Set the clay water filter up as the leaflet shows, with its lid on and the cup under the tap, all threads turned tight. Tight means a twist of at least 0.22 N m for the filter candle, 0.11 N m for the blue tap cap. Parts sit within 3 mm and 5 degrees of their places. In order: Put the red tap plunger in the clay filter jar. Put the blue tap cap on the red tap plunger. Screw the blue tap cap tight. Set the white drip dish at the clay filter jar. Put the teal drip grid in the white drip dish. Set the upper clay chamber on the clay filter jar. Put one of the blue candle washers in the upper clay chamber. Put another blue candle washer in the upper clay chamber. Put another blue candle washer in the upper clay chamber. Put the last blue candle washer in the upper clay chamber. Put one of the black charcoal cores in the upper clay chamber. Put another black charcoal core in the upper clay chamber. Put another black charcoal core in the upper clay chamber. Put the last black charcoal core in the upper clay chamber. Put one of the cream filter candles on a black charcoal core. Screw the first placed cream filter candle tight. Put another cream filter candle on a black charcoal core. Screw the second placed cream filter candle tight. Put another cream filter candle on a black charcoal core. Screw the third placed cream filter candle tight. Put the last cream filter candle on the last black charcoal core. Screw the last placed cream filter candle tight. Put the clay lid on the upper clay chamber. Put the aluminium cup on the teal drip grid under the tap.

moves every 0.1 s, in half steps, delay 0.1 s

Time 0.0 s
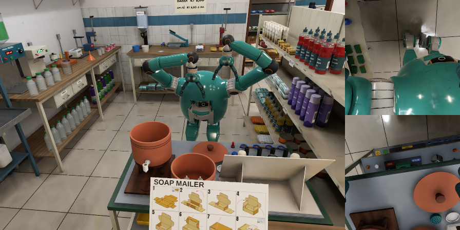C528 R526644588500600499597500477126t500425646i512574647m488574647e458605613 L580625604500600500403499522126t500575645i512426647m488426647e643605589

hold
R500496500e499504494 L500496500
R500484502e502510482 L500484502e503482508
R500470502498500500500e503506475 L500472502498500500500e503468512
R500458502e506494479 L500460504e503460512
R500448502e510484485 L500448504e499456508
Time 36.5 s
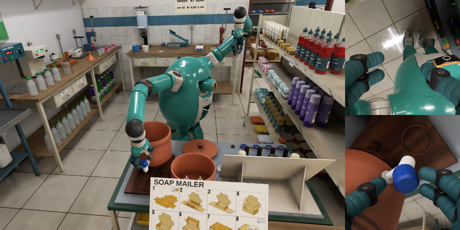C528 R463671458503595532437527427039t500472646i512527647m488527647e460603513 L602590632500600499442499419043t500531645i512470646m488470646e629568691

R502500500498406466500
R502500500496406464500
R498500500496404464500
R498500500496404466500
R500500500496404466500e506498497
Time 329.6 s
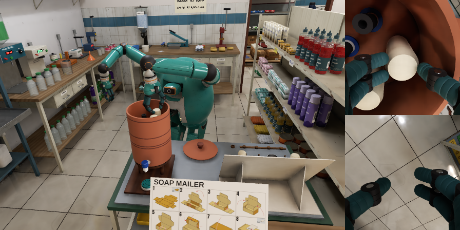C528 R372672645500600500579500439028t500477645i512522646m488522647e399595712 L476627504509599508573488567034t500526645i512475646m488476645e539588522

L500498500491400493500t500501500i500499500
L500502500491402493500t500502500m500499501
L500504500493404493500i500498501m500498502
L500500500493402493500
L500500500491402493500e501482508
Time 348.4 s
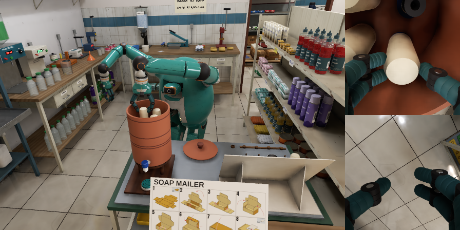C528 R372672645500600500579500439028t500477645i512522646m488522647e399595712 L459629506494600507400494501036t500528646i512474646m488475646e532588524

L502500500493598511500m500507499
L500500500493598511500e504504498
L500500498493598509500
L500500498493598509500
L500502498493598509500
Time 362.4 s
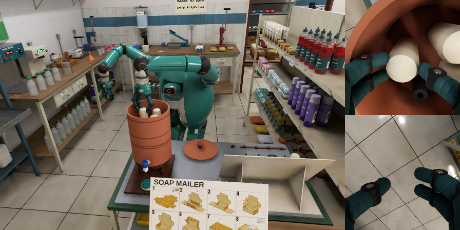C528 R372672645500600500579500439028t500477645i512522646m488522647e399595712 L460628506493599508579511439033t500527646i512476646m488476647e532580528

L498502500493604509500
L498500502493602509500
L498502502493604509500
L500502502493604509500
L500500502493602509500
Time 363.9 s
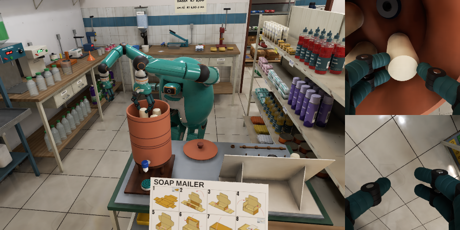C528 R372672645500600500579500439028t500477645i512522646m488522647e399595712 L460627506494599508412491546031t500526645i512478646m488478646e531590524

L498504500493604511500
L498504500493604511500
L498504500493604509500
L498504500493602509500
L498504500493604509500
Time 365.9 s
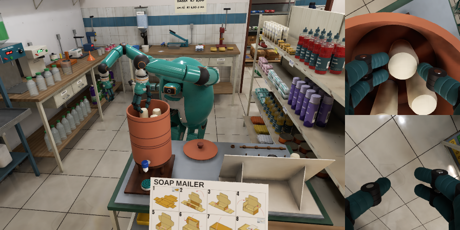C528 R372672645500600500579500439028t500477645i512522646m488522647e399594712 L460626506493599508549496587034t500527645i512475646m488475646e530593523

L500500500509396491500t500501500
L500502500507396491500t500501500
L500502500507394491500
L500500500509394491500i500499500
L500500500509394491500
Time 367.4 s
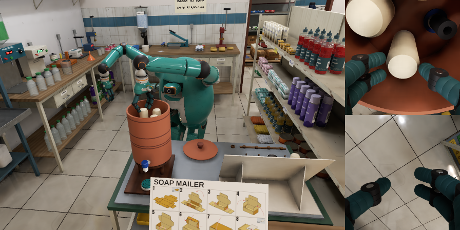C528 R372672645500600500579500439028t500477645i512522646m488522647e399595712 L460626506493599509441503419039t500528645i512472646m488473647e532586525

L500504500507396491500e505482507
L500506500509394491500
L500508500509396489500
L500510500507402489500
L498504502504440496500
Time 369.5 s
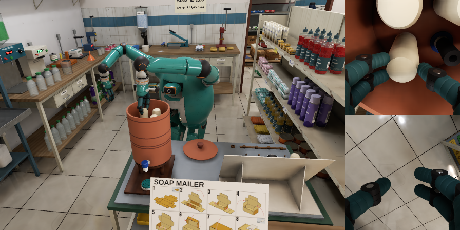C528 R372672645500600500579500439028t500477645i512522646m488522647e399595712 L460628506493599509471506404032t500526645i512477646m488477646e533585525

L500502500491604509500
L500502500491604511500
L500502500491606511500e504506496
L500504500491606511500
L500504500491604511500
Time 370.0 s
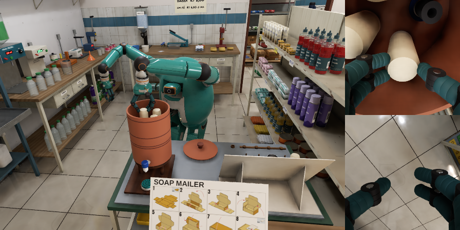C528 R372672645500600500579500439028t500477645i512522646m488522647e399595712 L460628506493599509404495473030t500525645i512478645m488478646e532588524

L500504500493604511500
L500504500493606511500
L498504500491604511500
L498506502491604511500i500510498m500511497
L500506502493604511500
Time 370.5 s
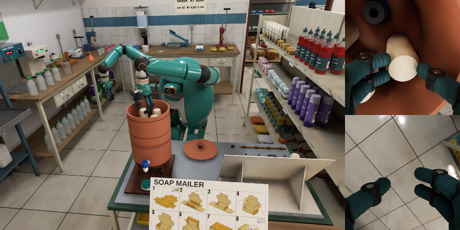C528 R372672645500600500579500439028t500477645i512522646m488522647e399595712 L460628506493599509426489566030t500525645i512478645m488478645e532591523

L500506500493604511500
L500506500495588509500e502504498
L500506500497556506500
L500506500498534504500
L500506500500528502500
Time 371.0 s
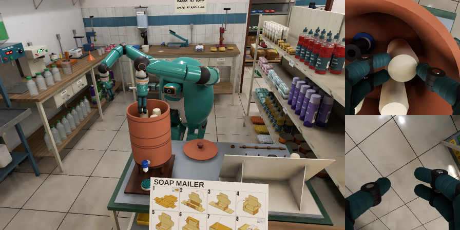C528 R372673645500600500579500439028t500477645i512522646m488522647e399595712 L460628506492599508500491600030t500525645i512478646m488477645e532592523

L500506500500526502500
L500506500498526502500
L500506500498524502500
L500506500500516502500
L500500500500500500500
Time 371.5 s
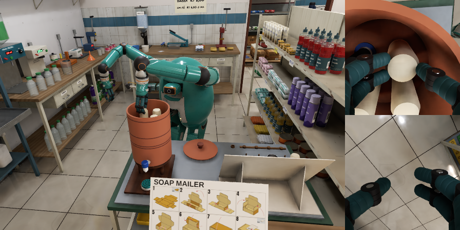C528 R372672645500600500579500439028t500477645i512522646m488522647e399595712 L460628506493599509524493597030t500524645i512478646m488477646e531593523

hold
L500502498500498500500
L500502498
hold
Lt500485495i500510497
Lt500493498i500505499m500505499
Lt500501500i500499500m500499500
Lt500502500i500498500m500498500
Lt500503500i500497500m500496500
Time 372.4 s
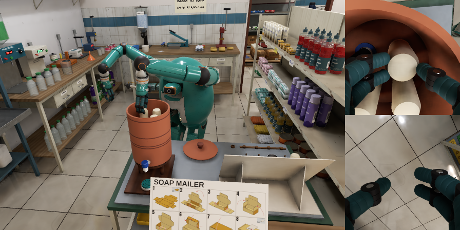C528 R372672645500600500579500439028t500477645i512522646m488522647e399595712 L460628506493599508524494597032t500526645i512477646m488477646e531593523

Lm500497500
hold
hold
L500490500
L502476500498500500500
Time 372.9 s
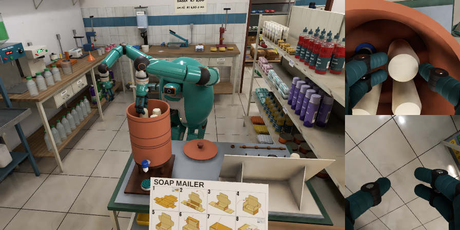C528 R372672645500600500579500439028t500477645i512522646m488522647e399595712 L460628506493599509524493597037t500528645i512474646m488474646e531593523

L510458497492496503500i500498500
L525444491487490506500m500499500
L551444488487480506500
L577452487491468505500t500501500i500499500m500499501
L599470486498458502500m500499501
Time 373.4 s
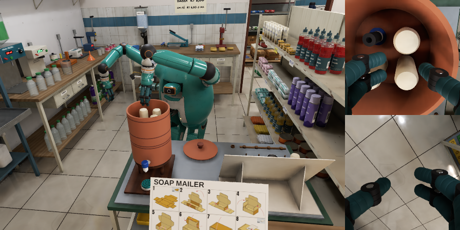C528 R372672645500600500579500439028t500477645i512522646m488522647e399595712 L468615504489599498512503599038t500528645i512473646m488473646e538587523

L615486487504448502500
L621502488508444499500
L622514490508444499500
L618528490508444499500e611510515
L616538491508444499500e609514524
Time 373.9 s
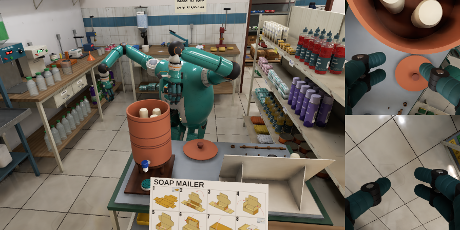C528 R372672645500600500579500439028t500477645i512522646m488522647e399595712 L500614501489599496463500593040t500529645i512472646m488472647e567587522

L614544491508444499500e602516530
L613546489508444499500
L613550489508444497500
L613550489506442497500
L611548489506444499500
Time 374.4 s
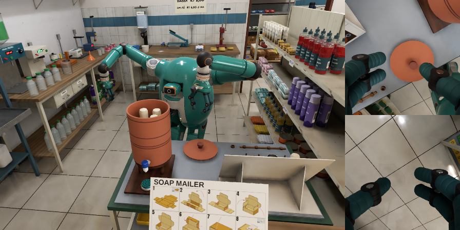C528 R372673645500600500579500439028t500477645i512522646m488522647e399595712 L532627498492600497420495560040t500529645i512472646m488472647e597592532

L612548491506444499500
L614548491506444499500
L613548489504444498500
L613548489504444498500
L611548489504444500500
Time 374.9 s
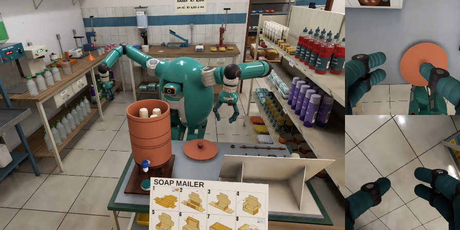C528 R372672645500600500579500439028t500477645i512522646m488522647e399595712 L564641496494600498401494509040t500529645i512472646m488472647e616594549

L611548489504444500500e532504551
L611548489504444498500e525506541
L611548489504444498500e518502536
L613548489504442498500e514498531
L611548489502444498500e508498521
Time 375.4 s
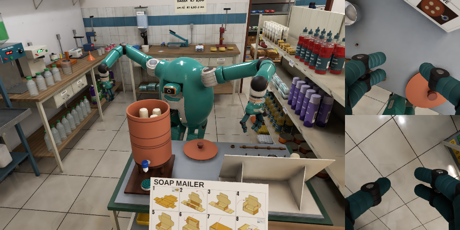C528 R372673645500600500579500439028t500477645i512522646m488522647e399595712 L596654493496600499411496455040t500529645i512472646m488472647e624594562

L611548489502444498500e506498513
L613550489502444498500e502500502
L613550489502444496500e499502492
L613550489502444496500e494506483
L611548489502444498500e489510471
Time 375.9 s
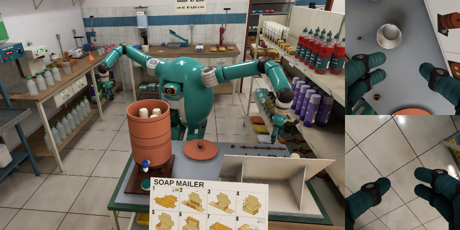C528 R372672645500600500579500439028t500477645i512522646m488522647e399594712 L627668491498600500447499415040t500529645i512472646m488472647e626594564

L602544490502448498500e486514463
L592540491502454496500
L568530494500466496500
L546520497500478498500
L522508497500490498500
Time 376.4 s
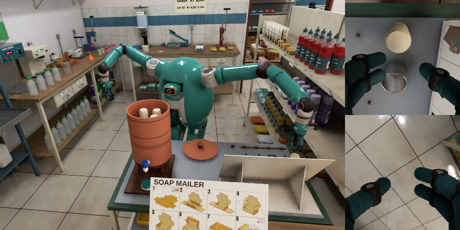C528 R372672645500600500579500439028t500477645i512522646m488522647e399595712 L651678489500600500486500401040t500529645i512472646m488472647e621598554

hold
L500500500
L500500500500500500500
hold
hold
L502510502t500505500i500495500m500495500
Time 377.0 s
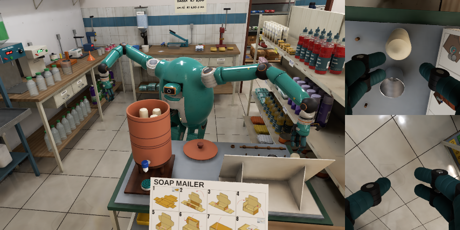C528 R372672645500600500579500439028t500477645i512522646m488522647e399595712 L653678489500600500489500401040t500529645i512472646m488472647e620599552

L504522504
L504534504i500495500
L506544503
L507546505
L505538505
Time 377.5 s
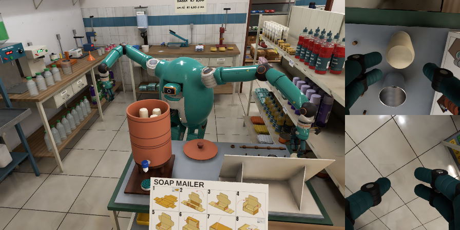C528 R372672645500600500579500439028t500477645i512522646m488522647e399595712 L654684489500600500488500401048t500533645i512468646m488468647e619601549

L502526504
L500514500498498502500
L500506500
L500502500500500500500
hold
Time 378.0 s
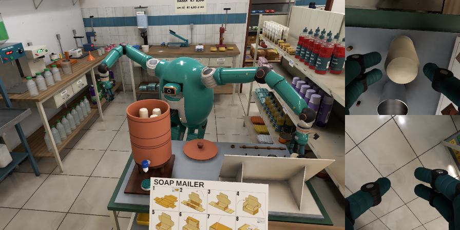C528 R372672645500600500579500439028t500477645i512522646m488522647e399595712 L655692490499600500489499401049t500534645i512467646m488467647e617602547

hold
Lt500497501i500504500m500504500
Lt500489501i500512500m500512500
Lt500489500m500512500
Lt500488500i500511500m500511500
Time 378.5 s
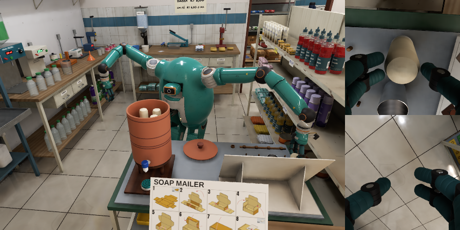C528 R372672645500600500579500439028t500477645i512522646m488522647e399595712 L655692490500600500489500401038t500529646i512473647m488473647e617602546

Lt500497498i500500499m500501499
Lt500492497i500504498m500505498
Lt500486494i500508496m500509496
Li500509497
Lt500485496i500511498m500512497
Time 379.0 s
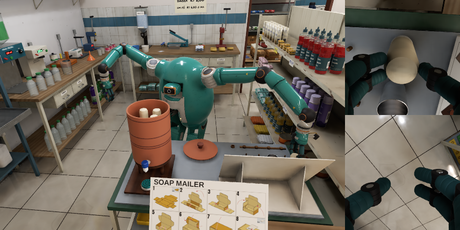C528 R372672645500600500579500439028t500477645i512522646m488522647e399595712 L655692490500600500489500401035t500527645i512474646m488474647e617602546

Li500511498
Lt500486496
Li500511497m500512497
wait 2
L500496500
L500490500
L500484500
L502480500
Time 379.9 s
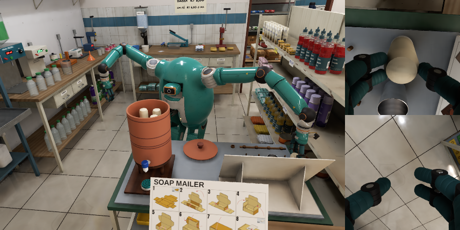C528 R372672645500600500579500439028t500477645i512522646m488522647e399595712 L655691490500600500489500401035t500526645i512474646m488474647e618602547

L500480500
L500486500
L500492500
hold
hold
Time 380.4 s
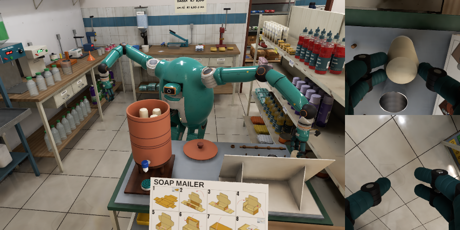C528 R372672645500600500579500439028t500477645i512522646m488522647e399595712 L655687490500600500489500401035t500526645i512474646m488474647e619601549

hold
B501499501
B502495504
B504489509
B507483513
B510478517
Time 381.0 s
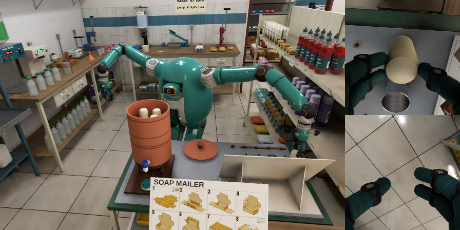C528 R370672643500600500580500440028t500477645i512522646m488522647e396595711 L655688492499600500490500400035t500526645i512474646m488474647e617601551

B511474520
B513471524
B514469526
L498498500 B515467527
B516465528
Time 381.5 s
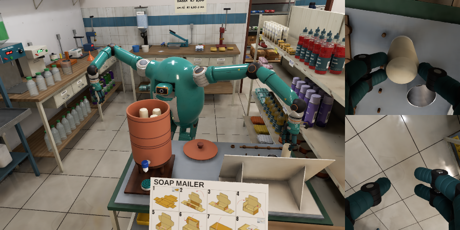C528 R354672635500600500585500447028t500477645i512522646m488522647e374595705 L650687508500600500498500400035t500526645i512474646m488474647e609601563

B516465528
B515467527
B514468526
B513471524
B511475520
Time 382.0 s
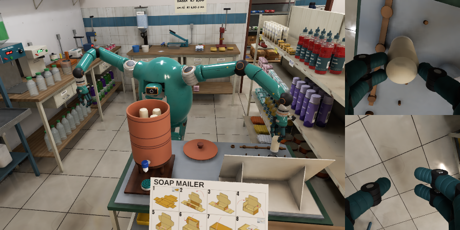C528 R334672622500600500590500456028t500477645i512522646m488522647e347595693 L643687527500600500509500400035t500526645i512474646m488474647e595601578

B509479517
B507484513
B505489509
B502494505
hold
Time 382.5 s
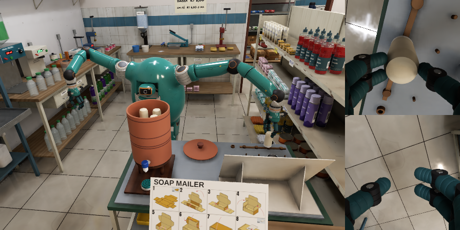C528 R324673613500600500592500462028t500477645i512522646m488522647e333595686 L637687537500600500515500401035t500526645i512474646m488474647e587601585

hold
hold
hold
hold
hold
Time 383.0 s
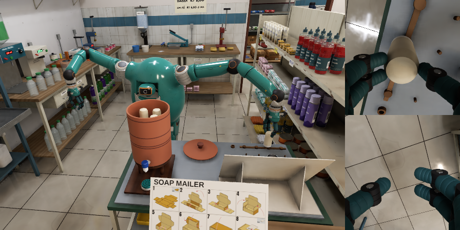C528 R324672613500600500592500462028t500477645i512522646m488522647e332595685 L638687538500600500515500401035t500526645i512474646m488474647e587601585

hold
L498498500
L486490498500498500500
L469478494498496502500
L446462488496492502500
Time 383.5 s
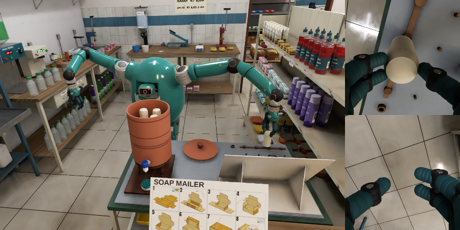C528 R324672613500600500592500462028t500477645i512522646m488522647e332595685 L635686537499600500516500401035t500526645i512474646m488474647e588600587

L426448484494488503500
L411438482492486503500
L403434481495486505500
L399432482495486507500
L399432480495484507500
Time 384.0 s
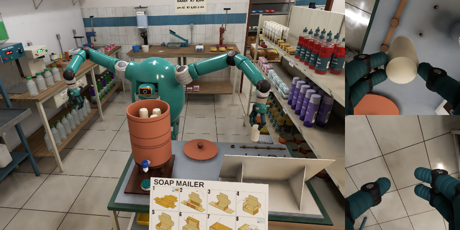C528 R324672613500600500592500462028t500477645i512522646m488522647e332595685 L613670532497600494528494404035t500526645i512475646m488474647e589593602

L399430480495484507500e499490526
L399432482495484507500e500494518
L399432482493484507500e497494508
L399434480495484507500e498496498
L399434480495486507500
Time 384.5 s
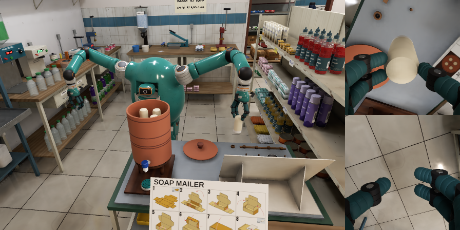C528 R324673613500600500592500462028t500477645i512522646m488522647e332595685 L585652527495599486543490410035t500526645i512474646m488474647e589589609

L399430480495486507500
L401436481495484507500
L399432480495484509500
L401432479495486509500
L401434479495486509500
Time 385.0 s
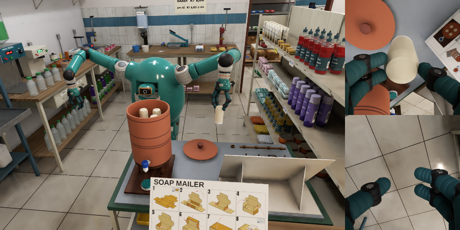C528 R324672613500600500592500462028t500477645i512522646m488522647e332595685 L556632520491598480556488418035t500526645i512474646m488474647e588589602

L399432480495484507500
L399432480495484507500
L399432480495486509500
L401432479495486509500
L401432479495486509500e443506404
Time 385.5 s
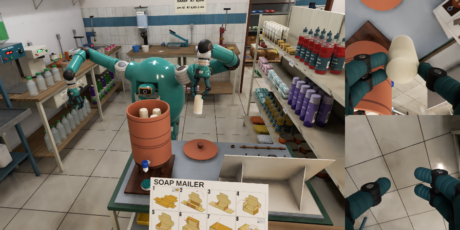C528 R324672613500600500592500462028t500477645i512522646m488522647e332595685 L528614514488596473568488427035t500526645i512474646m488474647e582593580

L399434480495486509500
L397436480493484509500
L395444480495484509500e420470437
L391456478495486509500e423452459
L389470477493486509500
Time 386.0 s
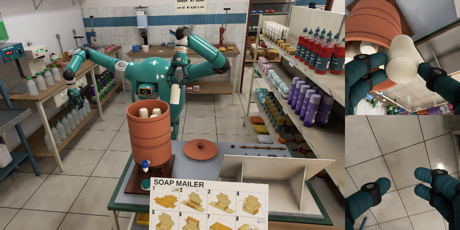C528 R324673613500600500592500462028t500477645i512522646m488522647e332595685 L500597508485593467578491439035t500526645i512474646m488475647e562590556

L386490475493486509500
L384506473495486509500
L396516470501488506500
L408526468508490503500
L429536464522492495500e411496476
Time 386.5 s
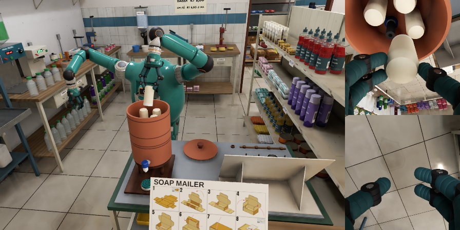C528 R324672613500600500592500462028t500477645i512522646m488522647e332595685 L469597500484592463586495450035t500526645i512474646m488475647e539584545

L451544461533496488500e408488487
L467548462536498484500e405486495
L480544466534500484500e401490499
L489534473529500487500e408498503
L494524481519500490500e424502505
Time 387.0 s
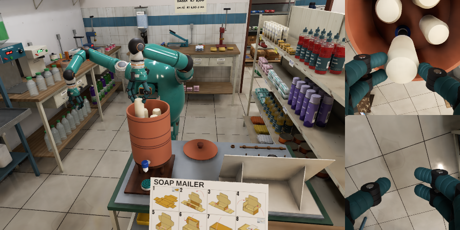C528 R324672613500600500592500462028t500477645i512522646m488522647e332595685 L459609491497600493587500451035t500526645i512475646m488475647e512582542

L497512490509500495500e456502503
hold
hold
hold
hold
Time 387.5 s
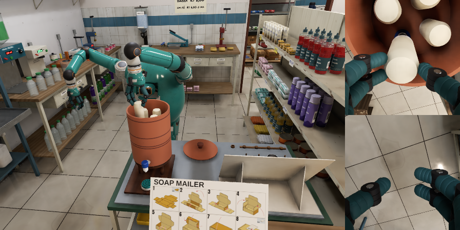C528 R324672613500600500592500462028t500477645i512522646m488522647e332595685 L458611490500600500587500451035t500526645i512475646m488475647e502582543

L500504500
L502506500
L502512502498500502500
L502516502
L502522502
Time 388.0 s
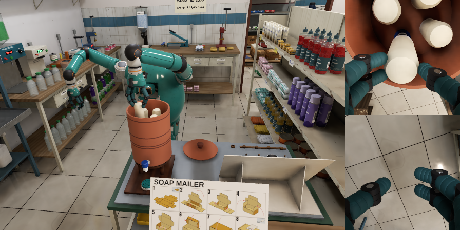C528 R324672613500600500592500462028t500477645i512522646m488522647e332595685 L458613490499600499587500451035t500526645i512475646m488475647e504583542

L500528502
L500530500500500502500t500487496m500512496
L500530500
L500530500
L500524500
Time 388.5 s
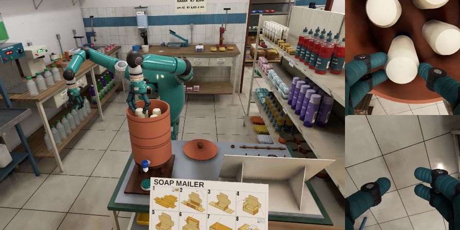C528 R324672613500600500592500462028t500477645i512522646m488522647e332595685 L458621490498600499587501451035t500527645i512475646m488475646e510586540

L500518500
L500512500
hold
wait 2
L500500500
L500504500
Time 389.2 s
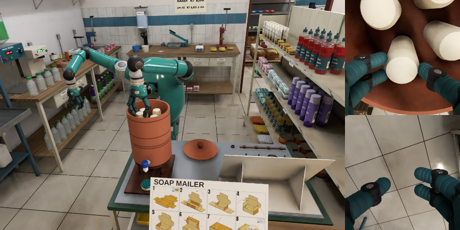C528 R324672613500600500592500462028t500477645i512522646m488522647e332595685 L459625490498600499587501451035t500527645i512475646m488475646e512588539

L500506500
L500508500
L500510500
L500512500
L500510500
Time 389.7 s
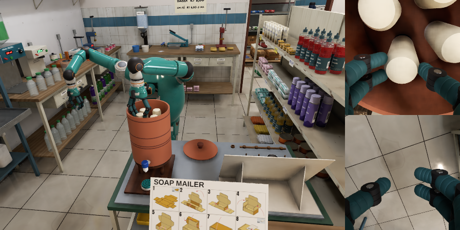C528 R324672613500600500592500462028t500477645i512522646m488522647e332595685 L458627490498600499587501451035t500527645i512475646m488475646e512589538

L500498500
hold
hold
hold
hold
hold
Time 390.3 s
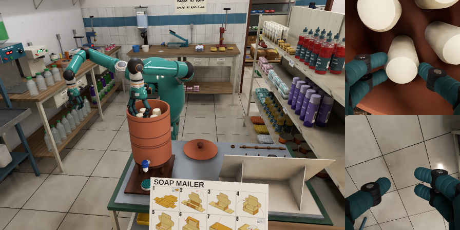C528 R324672613500600500592500462028t500477645i512522646m488522647e332595685 L458628490498600499587501451034t500527645i512475646m488475646e512589538

L502500500500542500500
L502500500498584500500
L502500500494598503500t500488497m500510497
L502500502491600505500t500489497i500510497
L502500502487600506500
